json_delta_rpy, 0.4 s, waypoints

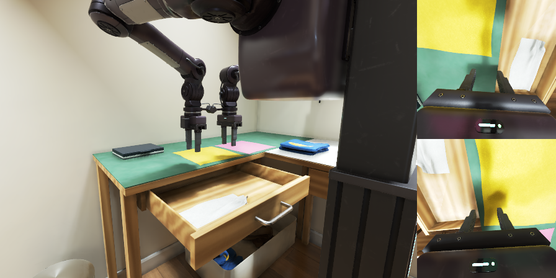R 413 -147 872, -1 0 -100, 100 -3 -1, 48. L 419 40 873, -1 0 -100, -100 3 1, 48. Base. Camera -169 450 1031, 76 -63 -17, -64 -77 0

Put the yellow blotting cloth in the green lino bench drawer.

{"right": {"position": {"x": 105.6, "y": -67.6, "z": -27.5}, "rotation": {"roll": 0.0, "pitch": -0.4, "yaw": -1.0}}, "left": {"position": {"x": 108.5, "y": -68.7, "z": -27.5}, "rotation": {"roll": 0.0, "pitch": -0.5, "yaw": -0.7}}}
